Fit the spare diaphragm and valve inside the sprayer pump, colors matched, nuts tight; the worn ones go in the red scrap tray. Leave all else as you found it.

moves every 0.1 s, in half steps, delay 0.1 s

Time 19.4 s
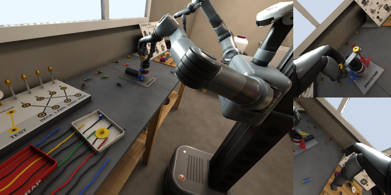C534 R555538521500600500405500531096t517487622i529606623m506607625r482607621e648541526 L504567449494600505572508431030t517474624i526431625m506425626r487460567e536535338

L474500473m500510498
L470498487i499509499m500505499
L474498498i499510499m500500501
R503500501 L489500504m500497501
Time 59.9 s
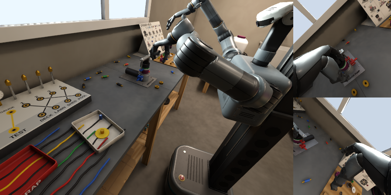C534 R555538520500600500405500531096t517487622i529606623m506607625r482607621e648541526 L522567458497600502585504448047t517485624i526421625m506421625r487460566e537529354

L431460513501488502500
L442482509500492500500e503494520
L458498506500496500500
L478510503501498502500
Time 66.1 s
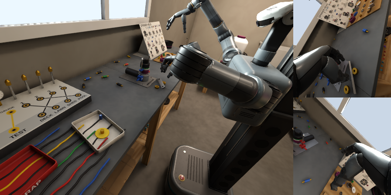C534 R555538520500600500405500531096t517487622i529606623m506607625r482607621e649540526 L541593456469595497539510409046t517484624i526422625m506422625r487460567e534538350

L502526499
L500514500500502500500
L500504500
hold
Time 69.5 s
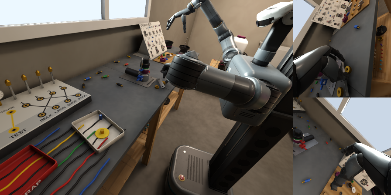C534 R555538520500600500405500531096t517487622i529606623m506607625r482607621e649540526 L541602457468595498535510407022t517480623i526427625m506456575r487460567e533543351

L499518498t500502500i500501500
L497516499t500497499i499506499m500500499r500500499
L496512499t500498500i500501500m500500501r500499500
L496508499t501494499i500504499m500500499r500500499
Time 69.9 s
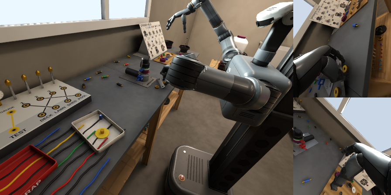C534 R555538520500600500405500531096t517487622i529606623m506607625r482607621e648541526 L541605456468595498535510407020t517479623i526431625m506456574r487460566e532544351

L496506499t500499500i500498500m500500501r500500501
hold
hold
Lt500502501
hold
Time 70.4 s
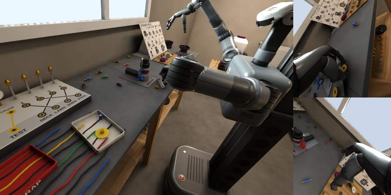C534 R555538520500600500405500531096t517487622i529606623m506607625r482607621e648541526 L540606457468595498535510407018t517477624i526429625m506456575r487460567e532544351

Lt500499501i500501501
Lt500496500i500503500
Lt500495500i500504500
Lt500494500i500506500
hold
Lt500495500i499505500
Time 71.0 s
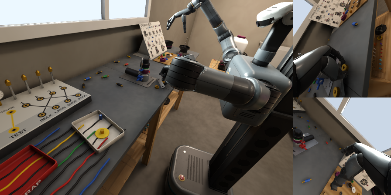C534 R555537520500600500405500531096t517487622i529606623m506607625r482607621e648541526 L540606456468595498535510407012t516473624i525434625m506456575r487460567e532544351

Lt501497499i500503499m500500499r500500499
Lt501492498i499507498m500500498r500500498
Lt502488496i499510496m500500497r500500497
Lt502487496i499511496m500500497r500500497
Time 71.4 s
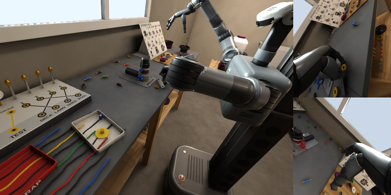C534 R555538520500600500405500531096t517487622i529606623m506607625r482607621e648541526 L540606456468595498535510407010t516472624i525436625m506456574r487460566e532544351

Lt502487497i499512497m500500497r500500497
Lt502491498i499508498m500500497r500500497
Lt502495499i499505499m500500497r500500497
Lm500500497r500500497
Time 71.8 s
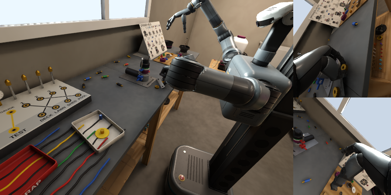C534 R555537520500600500405500531096t517487622i529606623m506607625r482607621e648541526 L540606456468595498535510407009t515471623i525436625m506456570r487460562e532544351

Lm500500497r500499498
hold
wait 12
L502500499
L506500500
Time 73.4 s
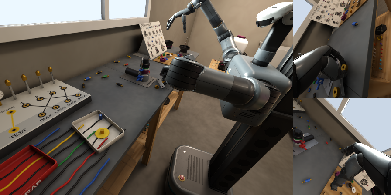C534 R555538520500600500405500531096t517487622i529606623m506607625r482607621e648541526 L540606456468595498535510407009t516472623i525436625m506456567r487459560e532544351

L509500501
L510500503
L507500502
L507500502
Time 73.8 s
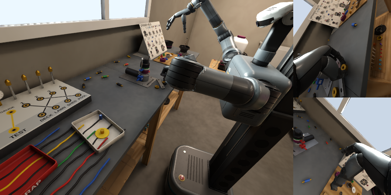C534 R555538520500600500405500531096t517487622i529606623m506607625r482607621e648541526 L542606457468595498535510407009t516471623i525436625m506456567r487459560e532544352

L508500504
L508500506
L513498513
L518498521
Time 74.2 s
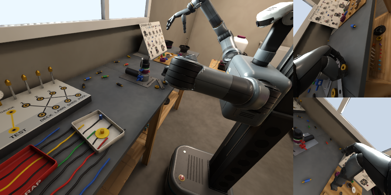C534 R555538520500600500405500531096t517487622i529606623m506607625r482607621e648541526 L543606458468595498535510407009t516471623i525436625m506456567r487459560e532544354

L520498527
L517498530
L515500531
L512502528
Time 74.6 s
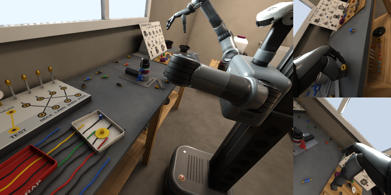C534 R555538520500600500405500531096t517487622i529606623m506607625r482607621e648541526 L547606464468595498535510407009t516472623i525436625m506456567r487459560e532545362

L506502517e502496518
hold
hold
hold
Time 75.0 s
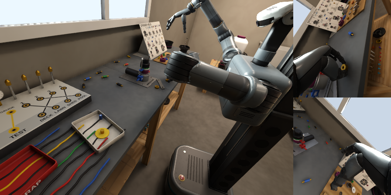C534 R555538520500600500405500531096t517487622i529606623m506607625r482607621e649540526 L548606467468595498535510407009t516471623i525436625m506456567r487459560e533544364

hold
L499500498t502496500i500504499
Lt501499500i500501500
Lt500501500i500499500
L500500500t500502500i500499500
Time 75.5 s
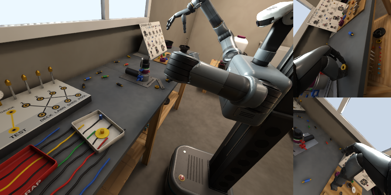C534 R555538520500600500405500531096t517487622i529606623m506607625r482607621e649540526 L548606467468595498535510407010t516471624i525435625m506456567r487459560e533544364

Lt500502500i500498500
L500496500t500503500i500498500
L500482500t500507500i501495500m500500501r500500501
L498460501499496498500t500512500i501490500m500500504r500501504
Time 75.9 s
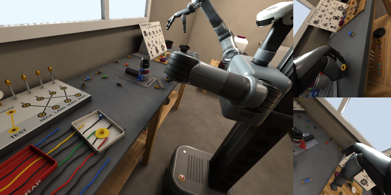C534 R555538520500600500405500531096t517487622i529606623m506607625r482607621e649540526 L548606467468595498535510407013t516474623i525433625m506456567r487459560e533544364

L493436498501490496500t500515500i501485500m500500506r500501505
L487418498504482492500t501517500i502483500m500500506r500501505e511456490
L476410498505474490500t500514500i501486500
L463408498506470487500m500500502r500500502
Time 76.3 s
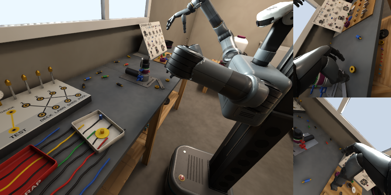C534 R555538520500600500405500531096t517487622i529606623m506607625r482607621e648541526 L546591467472596496544510411039t517491624i527415625m506456573r487460565e535536362

L454416495506468487500m500500501
L447428493504468488500t500502500
L440438493504468488500
L434444491506468487500
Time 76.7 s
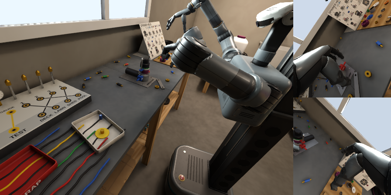C534 R555538520500600500405500531096t517487622i529606623m506607625r482607621e648541526 L537574465483598495565508424049t516498624i527410625m506456574r487460566e536531360

L427452489506468487500e505486496
L420460489506468487500e505488496
L413468488507470489500e502496499
L411480488505472490500e499502503
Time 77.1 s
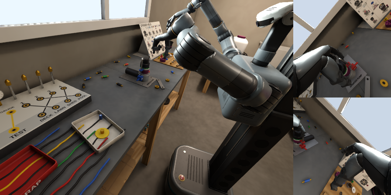C534 R555538520500600500405500531096t517487622i529606623m506607625r482607621e648541526 L521564463494600498582503443049t516498624i527410625m506456575r487460566e537529359

L425498490504478492500
L446512491502486495500
L473522495
L491524499500498500500
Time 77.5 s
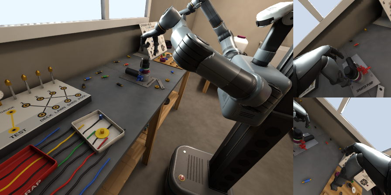C534 R555538520500600500405500531096t517487622i529606623m506607625r482607621e648541526 L506564461501600500589499455049t516498624i527410625m506456575r487460566e536531359

L500516500
hold
hold
hold
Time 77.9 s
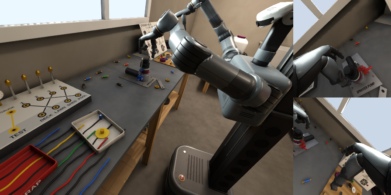C534 R555538520500600500405500531096t517487622i529606623m506607625r482607621e648541526 L506566461500600500589500455049t516498624i527410625m506456575r487460566e536532359

Li500499500m500500501
Lt501503500i500495500m500499512
Lt501509500i501489500m500489532
Lt500513499i501486499m500460546
Lt500511498i501490498m500440536
Lm500452517
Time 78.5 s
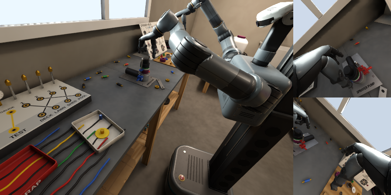C534 R555538520500600500405500531096t517487622i529606623m506607625r482607621e648541526 L506566461500600500589500455076t517508623i529398625m506435617r487460566e536532359

Lm500471502
hold
Lm500495500
hold
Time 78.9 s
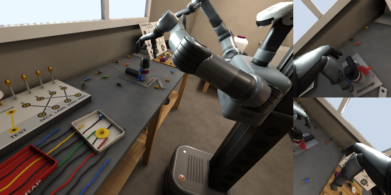C534 R555538520500600500405500531096t517487622i529606623m506607625r482607621e648541526 L506566461500600500589500455096t517512622i529394623m506394624r487460566e536532359

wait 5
L500502500t500498501
L500508500t500488502i499506501m500506500
L500516500t500482502i499511501m500512500
L502520499503500501500i499511501m500512500
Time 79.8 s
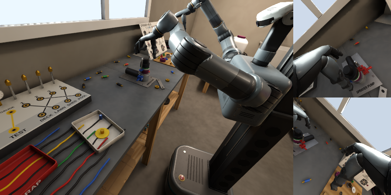C534 R555538520500600500405500531096t517487622i529606623m506607625r482607621e648541526 L506568461500600500589499455086t517502624i528401625m506399625r487460566e535533359

L502520499t500490500i499512500m500512500
L500520500t500490500i499512500m500512500
L500520500t500487500i499511500m500512500
L501520502t500493500i499511500m500512500
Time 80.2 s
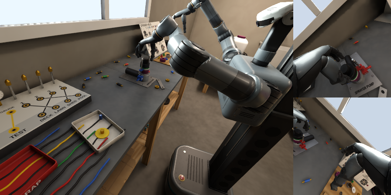C534 R555538520500600500405500531096t517487622i529606623m506607625r482607621e648541526 L506573461500600501589501455057t517488624i527415625m506414625r487460566e535535358

L500518500i500504500m500510500
L502510499t500499500i500505500m500505500
Lt500498500i500504500m500503500
Lt500501500i500501500
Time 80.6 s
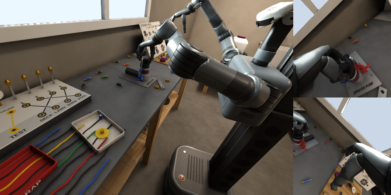C534 R555538520500600500405500531096t517487622i529606623m506607625r482607621e648541526 L506575461500600501589500455045t517484624i526422625m506423625r487460566e534536358

Lt500496499i500503499m500504499r500500499
Lt500498500i500503500m500503500r500500501
Lt500495500i500505500m500505500
Lt500496500i500504500m500504500r500500501
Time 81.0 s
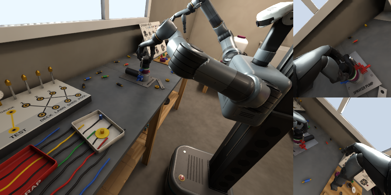C534 R555538520500600500405500531096t517487622i529606623m506607625r482607621e648541526 L506575461500600501589501455039t517481624i526426625m506427624r487460567e534536358

L500500500t500495500i500505500m500505500
Lt500495500i500505500m500505500
Lt500501500i500505500m500505500
Lt500501500i500505500m500499500
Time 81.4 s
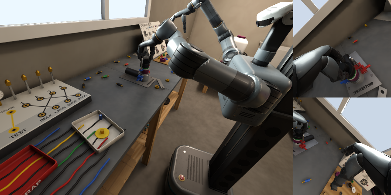C534 R555538520500600500405500531096t517487622i529606623m506607625r482607621e648541526 L506575461500600501589501455032t517479624i525431625m506432625r487460567e534536358

Lt500495499i500501500m500501500
Lt501487498i500502499m500503499r500500498
Lt501484497i500503499m500506498r500500497
Lt501487498i500505499
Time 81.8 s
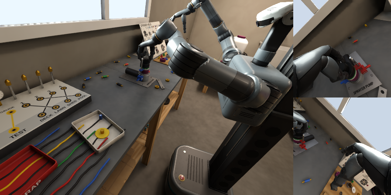C534 R555538520500600500405500531096t517487622i529606623m506607625r482607621e648541526 L506575461500600501589501455030t517477624i525432625m506431625r487460565e534536358

Lm500507498r500500497
Li500506499r500500497
Lr500500497
hold
Lm500506498r500500497
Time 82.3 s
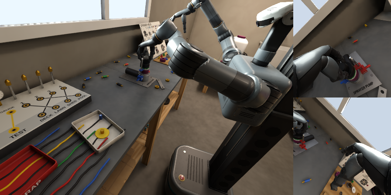C534 R555538520500600500405500531096t517487622i529606623m506607625r482607621e648541526 L506575461500600501589501455029t517478624i525432625m506432625r487460561e534536358

L500498500
L500482500
L500460500t501487497r500499498e508478504
L500434500e511468509
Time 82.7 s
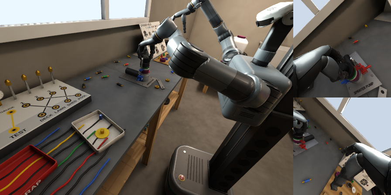C534 R555538520500600500405500531096t517487622i529606623m506607625r482607621e648541526 L506571461500600501589500455029t517477624i525432625m506432625r487460559e535534358

L501418502e513468513
L510420511r500499499e516466522
L519434525t501486497i500506498m500507497
L531458542t501484496i499507498m500508497r500499499
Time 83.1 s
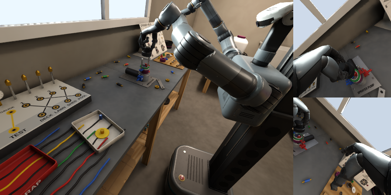C534 R555538520500600500405500531096t517487622i529606623m506607625r482607621e648541526 L508555464500600501589500455029t517477624i525432625m506432625r487458557e538527363

L545482556t501483496m500509497r500499499
L553512567
L554538570
L549564563e511514556
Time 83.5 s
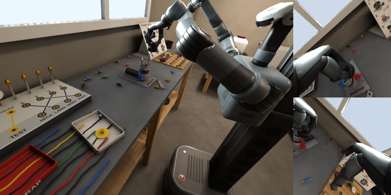C534 R555538520500600500405500531096t517487622i529606623m506607625r482607621e648541527 L519557478500600500589500455029t516477624i525432625m506432625r486457556e542527376

L541580551e507520544
L529592536e498532530
L519598523e492538520
L510600511e489540510
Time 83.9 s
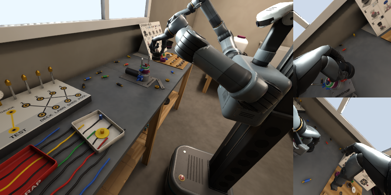C534 R555537520500600500405500531096t517487622i529606623m506607625r482607621e648541526 L525576487500600500589500455029t516477624i525432625m506432625r486457556e542533383

L505596502e489540504
L502578499e490534501
L500560500e493528504
L499544498e496516499
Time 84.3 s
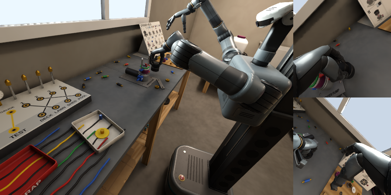C534 R555538520500600500405500531096t517487622i529606623m506607625r482607621e648541526 L526593487499600500589501455029t516477624i525432625m506432625r486457556e540540384

L501532497e496516501
L500520500e498510501
L502514499
hold
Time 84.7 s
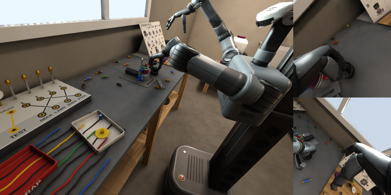C534 R555538520500600500405500531096t517487622i529606623m506607625r482607621e648541526 L526599487499600501589501455029t516477624i525432625m506432625r486457556e539543384

L500502500
hold
hold
Lt503484496i499508498m500508497
hold
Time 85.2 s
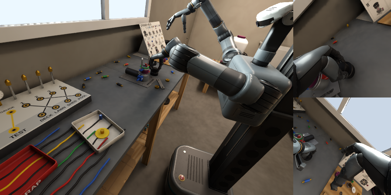C534 R555538520500600500405500531096t517487622i529606623m506607625r482607621e648541526 L526599487499600501589501455028t516477624i525432625m506432625r486457556e539543384

hold
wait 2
Lt501492499i500504499m500504499
L500498500t499500500i500501500m500501500
Lt500501500i500499500m500499500
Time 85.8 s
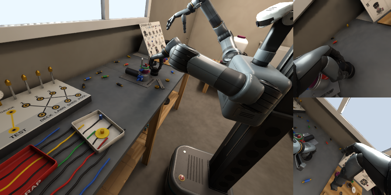C534 R555538520500600500405500531096t517487622i529606623m506607625r482607621e648541526 L526599487499600501589501455029t518477624i525432625m506432624r486457556e539543384

Lt500501500i500498500m500498500
Lt500501500i500497500m500497500
L501496497t500502500i500497500m500497500
L499482498t500508500i501492500m500491500r500501504
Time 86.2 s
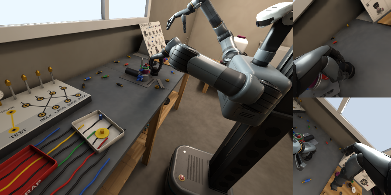C534 R555538520500600500405500531096t517487622i529606623m506607625r482607621e648541526 L526599487499600500589501455034t517479624i526429625m506430625r486457556e539543384

L499464498t500512500i501487500m500487500r500501505
L496442495498500501500t500516500i502483500m500483500r500501505
L490428489496500501500t500517500i502482500m500482500r500501505
L478424472492498503500t500514500i501485500m500485500r500501505
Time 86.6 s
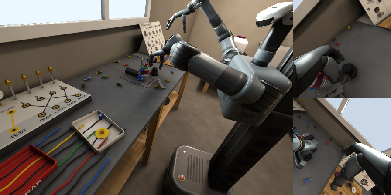C534 R555538520500600500405500531096t517487622i529606623m506607625r482607621e648541526 L525590486499600500589501455063t517493624i527414625m506414625r487458561e540538383

L465428453491498505500r500501504e499460466
L453442438491500505500r500501503e494464453
L449456431491500505500
L446476428491500503500r500500501
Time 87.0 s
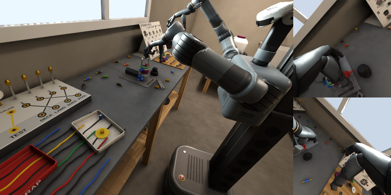C534 R555538520500600500405500531096t517487622i529606623m506607625r482607621e648541526 L517575476496600494590501456086t517505624i528402625m506402625r487460566e539531373

L450488435492500503500
L462500450492500503500
L474508467
L488516483
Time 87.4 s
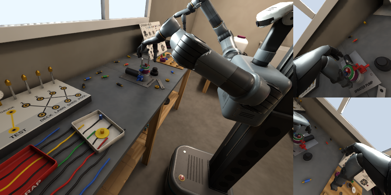C534 R555537520500600500405500531096t517487622i529606623m506607625r482607621e648541526 L507574463494599488590500455086t517505624i528402625m506402625r487460567e537532364

L496520493
L499514498
hold
hold
